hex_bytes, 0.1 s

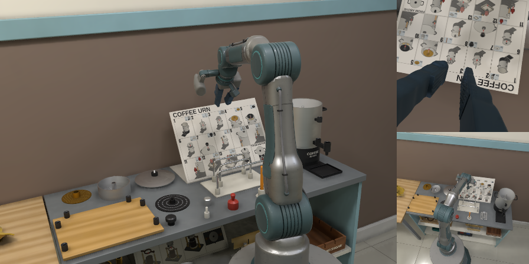R 65 414 1535, -15 80 58, -97 1 -26, 24. Base. Camera 1550, -1 33 94, 100 4 0

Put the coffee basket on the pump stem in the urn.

83592C8407E080F7A4BA7800800800
